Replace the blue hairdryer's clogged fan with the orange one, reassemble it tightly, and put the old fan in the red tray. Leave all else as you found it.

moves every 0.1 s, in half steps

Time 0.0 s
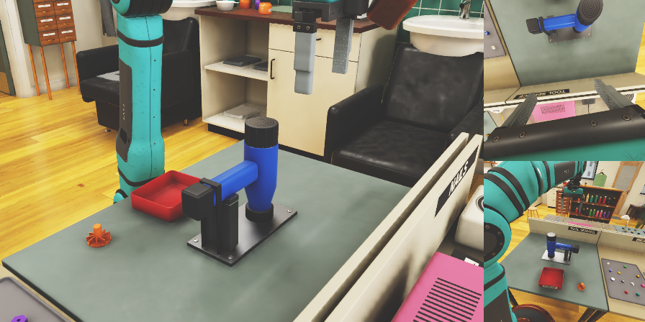C526 R528538394500600500553500585110

R499498503
R495500510500516500500
R490502522500538500500
R483506540500568500500
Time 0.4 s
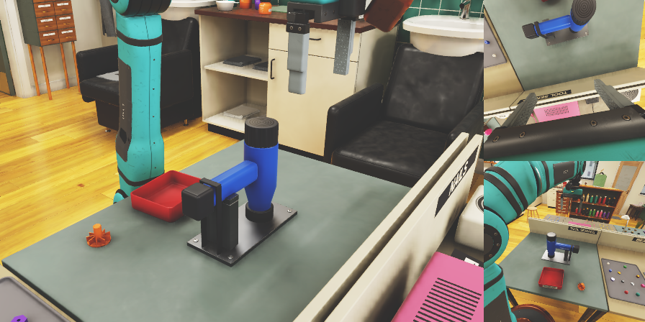C526 R527538396500600500565500576110

R479508551500592500500
R475512558500606500500
R474512561498612499500
R473514560498614499500
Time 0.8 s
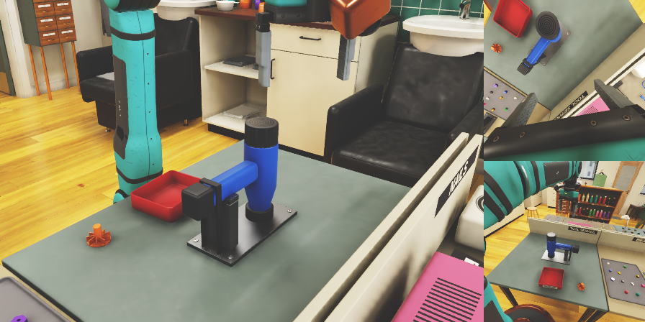C526 R523541406500600500598500521110

R474514563500616500500
R474514561500616500500
R473512560500614500500
R473512560500614500500
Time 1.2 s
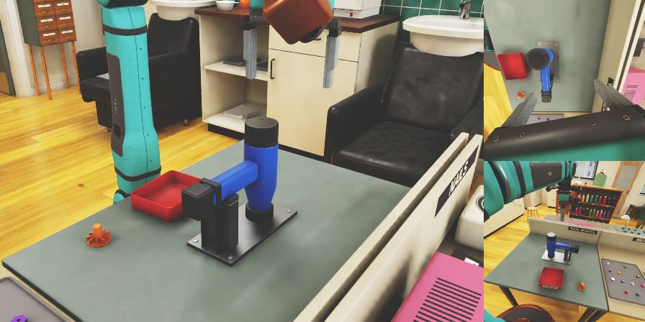C526 R518544416500600500588499452110

R472514560500614500500
R474516558500614500500
R475516558500614500500
R475518556500616500500
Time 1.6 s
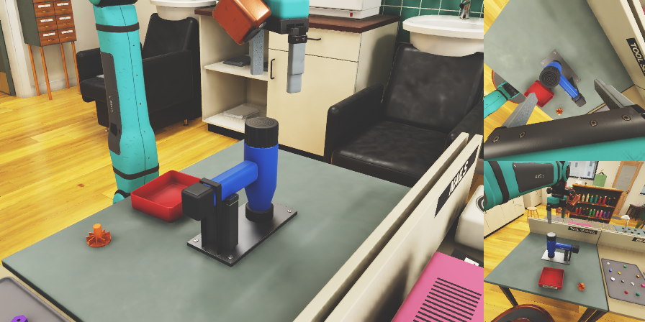C526 R514547427500600499535499406110

R474524554502616501500
R477528548502610501500
R483534539502600500500
R490542525500586500500
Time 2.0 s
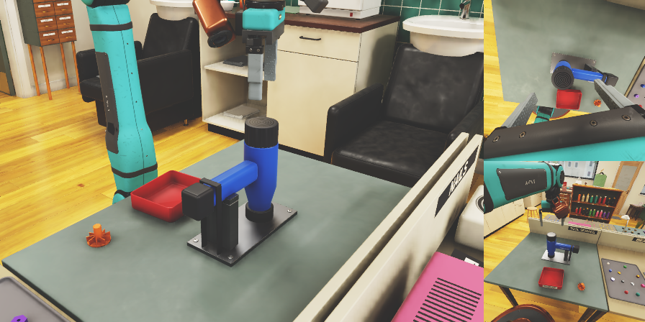C526 R510553435500600500469500405110

R495548512500574500500
R498538505500552500500
R498520501500528500500
hold
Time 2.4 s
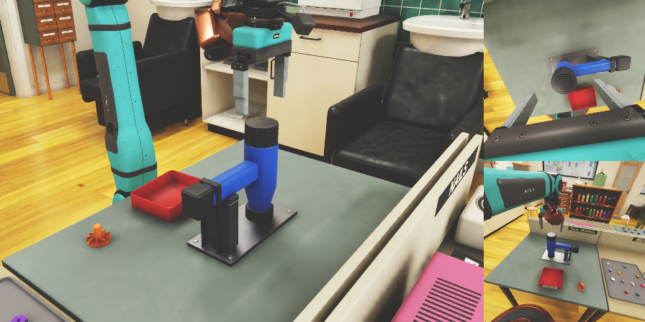C526 R510559435500600500442500418110

hold
R498498501
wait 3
R497496502
hold
hold
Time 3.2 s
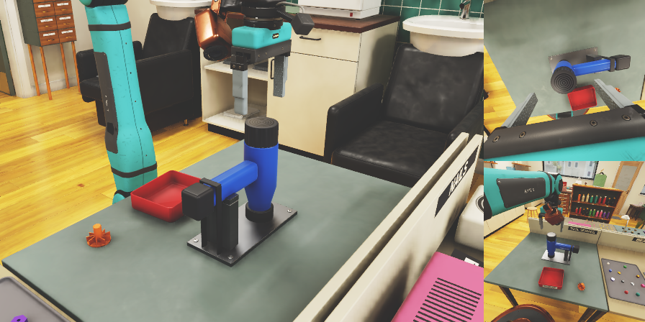C526 R510559435500600500442500418110

hold
R500502503500500500467
R500520503
R501540502
R500554500
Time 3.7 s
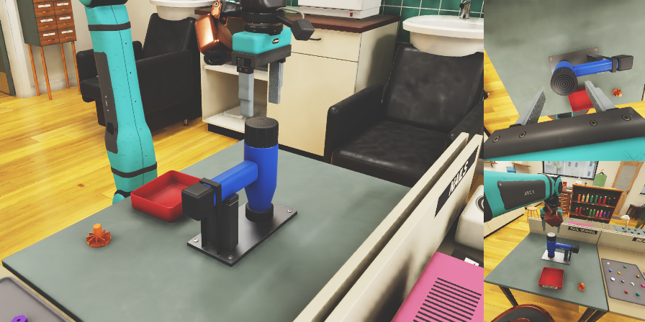C526 R510561436500600500442500418077

R500560500
R498558501
R498552501
R498532501
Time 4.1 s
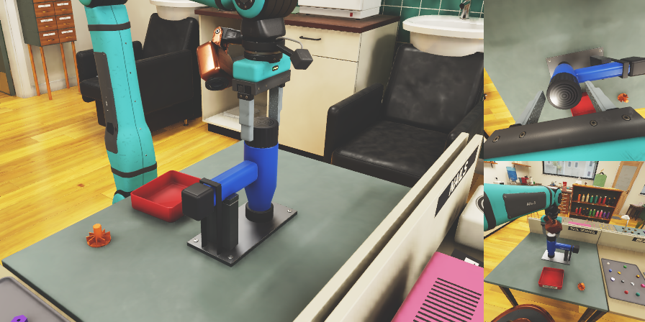C526 R510573435500600500442500418077

R498514501
hold
hold
hold
R498498501500500500497
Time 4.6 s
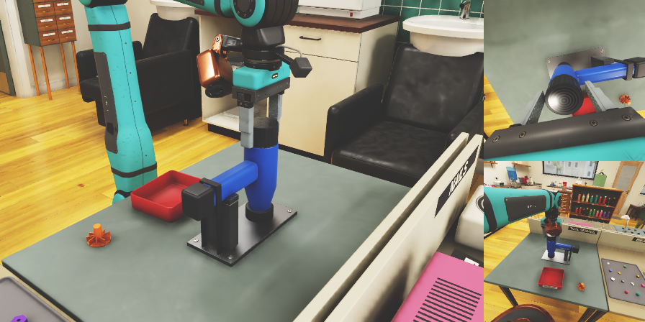C526 R510575435500600500442500418077

hold
R498498501500500500460
R498498501500500500460
R498498501500500500460
R498498501500500500490
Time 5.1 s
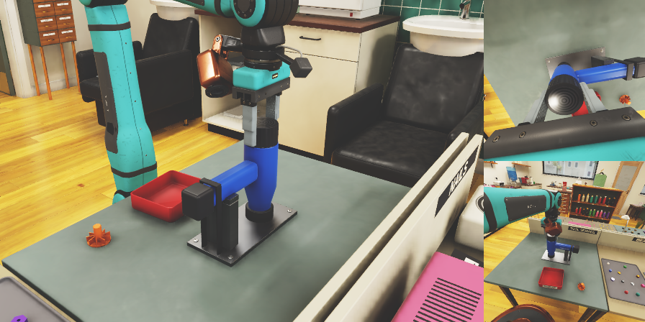C526 R510575435500600500442500418058

R498498501500474500490
R498498501500430500490
R498498501500392500500
R498498501500372500500
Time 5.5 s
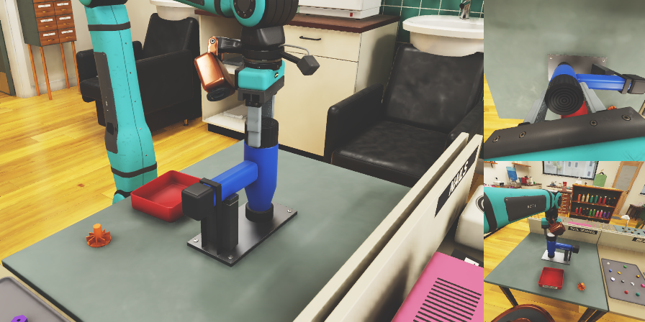C526 R510575435500600500473500404058

R501498502500366500500
R500498502500366500500
R500498502500366500500
R499498502500366500500
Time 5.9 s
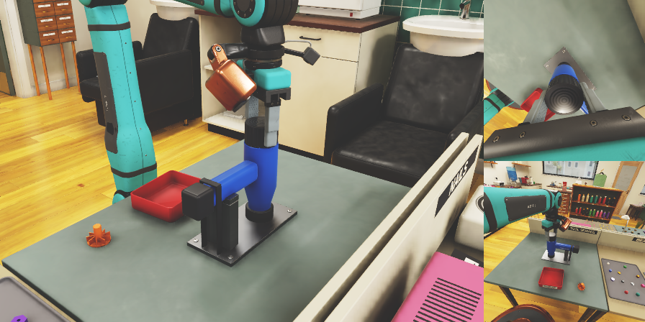C526 R510575435500600500544500410058

R498498503500366500500
R499498504500366500500
R498498504500366500500
R497498503500366500500
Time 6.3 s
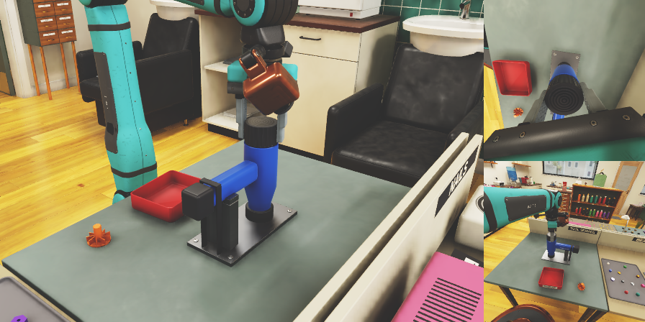C526 R510575435500600500596500472058

R499498504500366500500
R498498504500368502500
R497498503500368502500
R496498503500366500500
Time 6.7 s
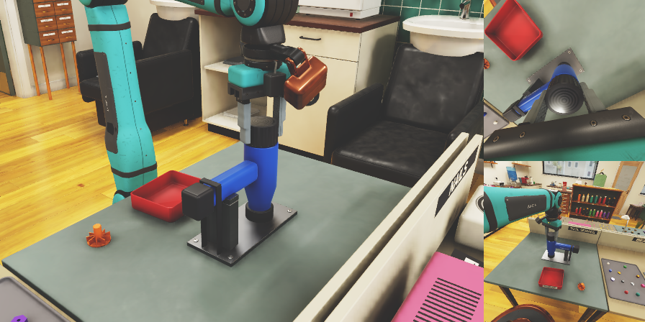C526 R510575435500600500585500552058

R498498503500366500500
R497498503498366501500
R496498502498366501500
R497498503498366501500
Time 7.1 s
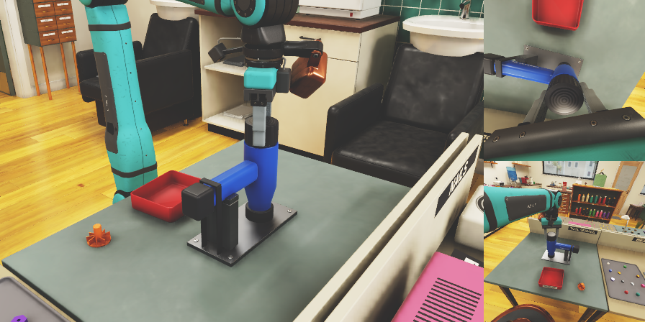C526 R510574435500600500508500600058

R496498502498366500500
R496498501500366500500
R496498501498366499500
R497498501498368499500
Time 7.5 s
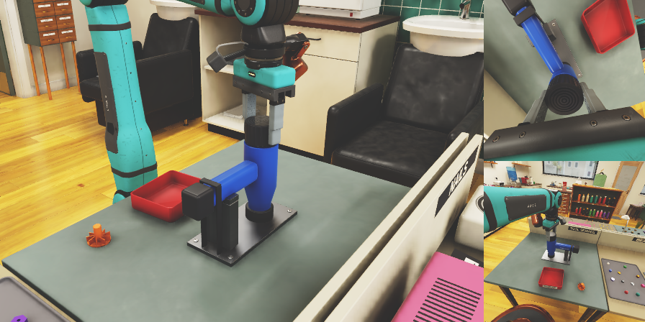C526 R510574435500600500432500573058

R497498500500368500500
R497498499500366500500
R498498501500366500500
R498498500498366500500
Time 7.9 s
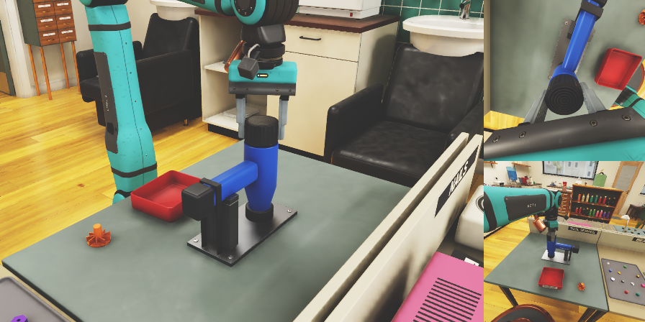C526 R510574435500600500400500499058

R498498500498392500511
R498498500500436500500
hold
R499498502500494500500
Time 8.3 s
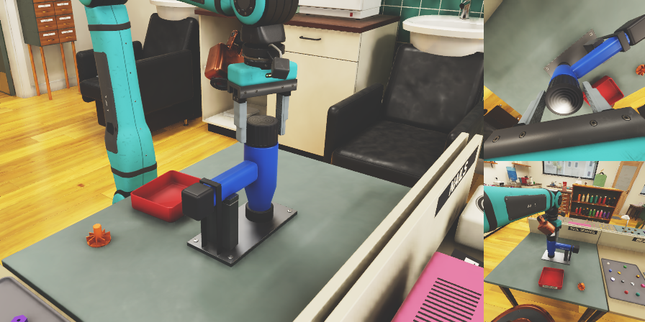C526 R510574435500600500412500452069

R499498502498524499500
R499498502498570499500
R497498501500610500500
R497498501500628500500
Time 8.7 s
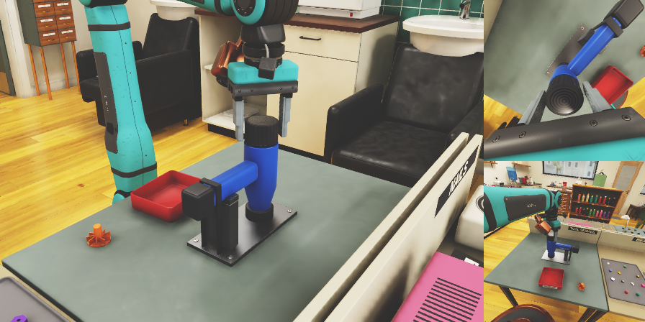C526 R510574435500600500401500484069

R498498502500632500500
R498498502500634498500
R499498502500634498500
R498498501499634498500
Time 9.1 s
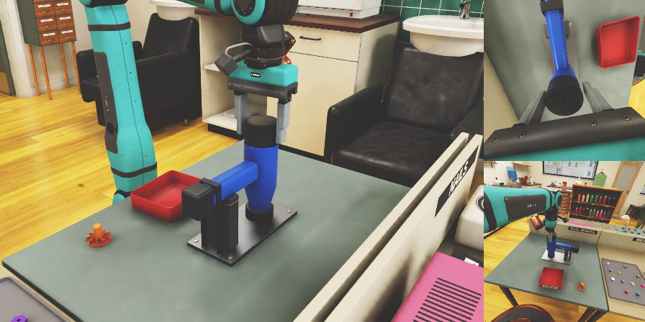C526 R510574435500600500422500562069

R498498501500634500500
R499498502500634500500
R499498502500634500500
R499498502501634498500
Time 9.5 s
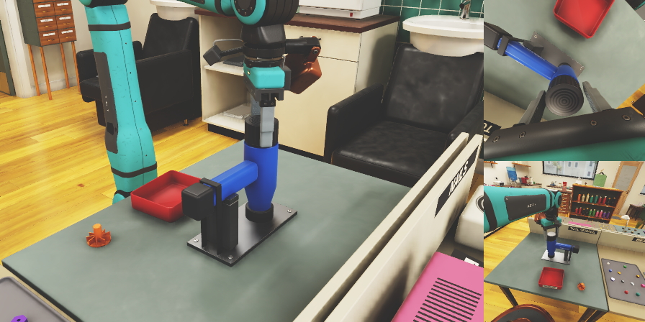C526 R510574435499600500493500600069

R498498502500634498500
R498498502500634500500
R499496503498634501500
R498498501498632501500
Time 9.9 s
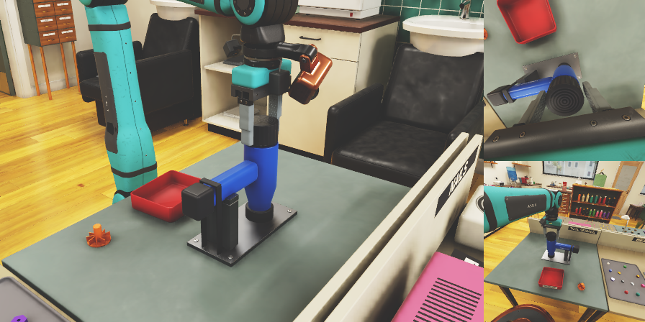C526 R510574435500600500570500572069

R499498501499632499500
R499498502500634500500
R499498502500610500500
R500498502500564500500
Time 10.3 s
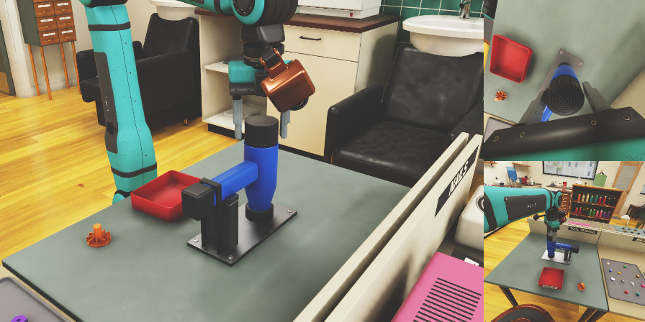C526 R510574435500600500600500508069

R498498502498524500500
hold
R498498500500500500460
R500498500500500500460
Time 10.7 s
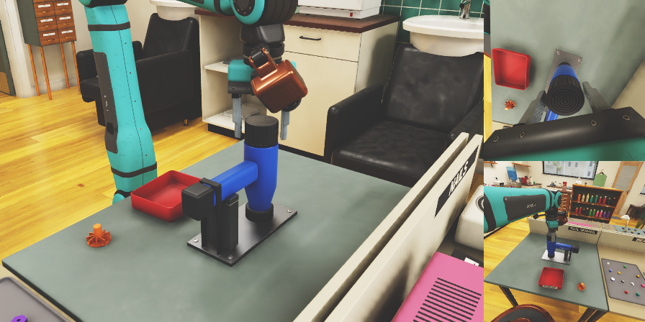C526 R510574435500600500599500489069

R500498500500500500460
R498498502500500500490
R498498502500474500490
R498498502500430500490
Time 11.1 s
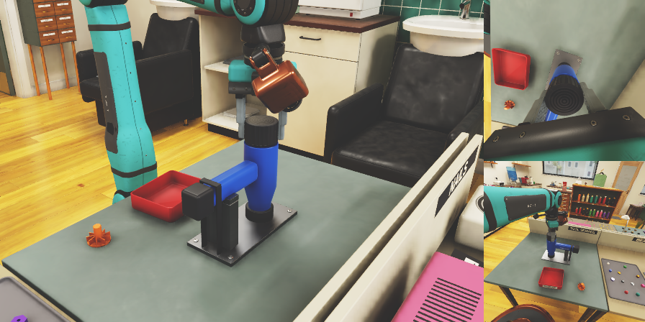C526 R510574435500600500599500490058

R498498502500392500500
R498496502500372500500
R498496501500368500500
R497496501500366500500
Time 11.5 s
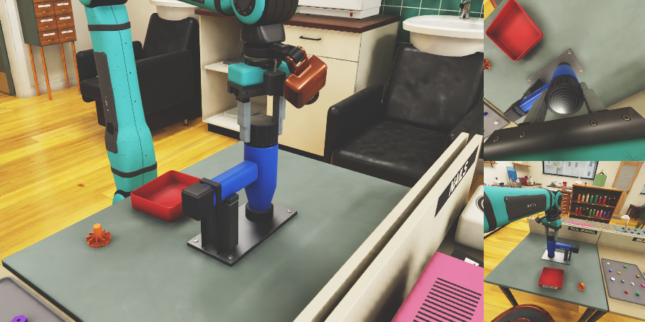C526 R510574435500600500585500552058

R499496502500366500500
R498496501500366500500
R498496501500366500500
R499496502500366500500
